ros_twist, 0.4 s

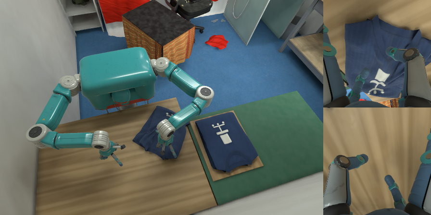R 439 -134 116, 0 -1 -100, 51 -86 1, 47, tips 0 -30 123, 96 0 109, 0 30 123, -96 0 108. L 465 178 117, -1 0 -100, 33 -94 0, 46, tips 0 29 124, 96 0 108, 0 -30 123, -90 0 114. Base. Camera 798 64 1132, -49 13 -86, 26 96 0

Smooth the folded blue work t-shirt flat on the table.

right_twist: {linear: {x: -0.003, y: -0.020, z: -0.005}, angular: {x: 0.01, y: 0.00, z: -0.05}}
right_gripper: {position: 0.047}
right_thumb: {thumb_x: 0.000, thumb_y: 0.000, thumb_z: 0.000}
right_index: {index_x: 0.000, index_y: 0.000, index_z: 0.000}
right_middle: {middle_x: 0.000, middle_y: 0.000, middle_z: 0.000}
right_ring: {ring_x: 0.000, ring_y: 0.000, ring_z: 0.000}
left_twist: {linear: {x: 0.010, y: -0.022, z: -0.004}, angular: {x: 0.00, y: -0.01, z: -0.05}}
left_gripper: {position: 0.046}
left_thumb: {thumb_x: 0.000, thumb_y: 0.000, thumb_z: 0.000}
left_index: {index_x: 0.000, index_y: 0.000, index_z: 0.000}
left_middle: {middle_x: 0.000, middle_y: 0.000, middle_z: 0.000}
left_ring: {ring_x: 0.000, ring_y: 0.000, ring_z: 0.000}
cmd_vel: {linear: {x: 0.001, y: 0.005}, angular: {z: -0.080}}
